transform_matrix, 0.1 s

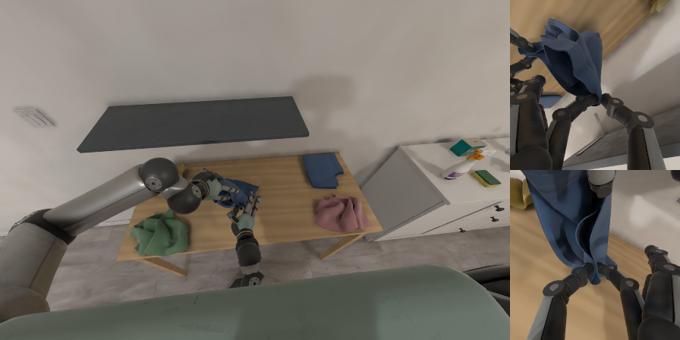R 457 25 134, 92 11 -38, 29 -84 46, 0, tips 0 -10 146, 23 78 145, 0 6 148, -23 86 142. L 504 95 280, 70 -19 -69, 62 64 45, 0, tips 0 16 145, 23 -78 145, 0 0 145, -23 -87 142. Base. Head -6 52. Camera 128 -7 804, 61 -7 -79, -10 -99 0
right matrix: 0.265 0.289 0.920 0.457 0.528 -0.842 0.112 0.025 0.807 0.456 -0.376 0.134; gripper: 0.000; thumb: 0.000 -0.010 0.146; index: 0.023 0.078 0.145; middle: 0.000 0.006 0.148; ring: -0.023 0.086 0.142
left matrix: -0.359 0.619 0.699 0.504 0.742 0.643 -0.188 0.095 -0.566 0.451 -0.690 0.280; gripper: 0.000; thumb: 0.000 0.016 0.145; index: 0.023 -0.078 0.145; middle: 0.000 0.000 0.145; ring: -0.023 -0.087 0.142
base: 0.000 0.000 0.000
head: -0.105 0.908

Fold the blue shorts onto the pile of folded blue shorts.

right matrix: 0.271 0.350 0.897 0.460 0.591 -0.796 0.131 0.008 0.760 0.494 -0.423 0.149; thumb: 0.000 0.018 0.129; index: 0.023 0.079 0.145; middle: 0.000 -0.036 0.118; ring: -0.023 0.089 0.140
left matrix: -0.339 0.634 0.695 0.503 0.770 0.612 -0.183 0.099 -0.541 0.473 -0.695 0.285; thumb: 0.000 -0.009 0.132; middle: 0.000 0.031 0.121; ring: -0.023 -0.089 0.140
head: -0.103 0.906
